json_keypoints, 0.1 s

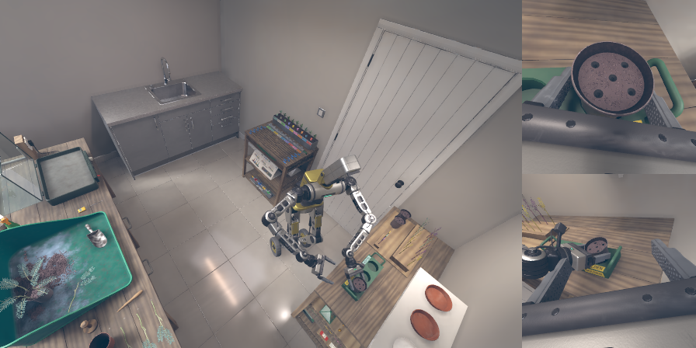R 568 -209 187, 61 75 -26, 77 -63 0, 110. L 658 7 17, 87 4 -50, 5 -100 0, 90. Base. Camera 805 -892 1475, -62 30 -73, 33 94 11
{"right": {"points": [494.5, -299.0, 217.7, 517.7, -168.1, 186.8, 618.2, -250.6, 186.5]}, "left": {"points": [554.3, 1.5, 76.8, 660.9, -48.2, 16.9, 655.6, 61.3, 16.9]}, "base": [0.0, 0.0, 0.000]}

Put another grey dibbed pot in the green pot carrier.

{"right": {"points": [494.4, -298.9, 217.8, 517.7, -168.1, 187.0, 618.1, -250.5, 186.7]}, "left": {"points": [526.9, -0.9, 92.9, 633.4, -50.6, 32.9, 628.1, 58.9, 32.9]}}
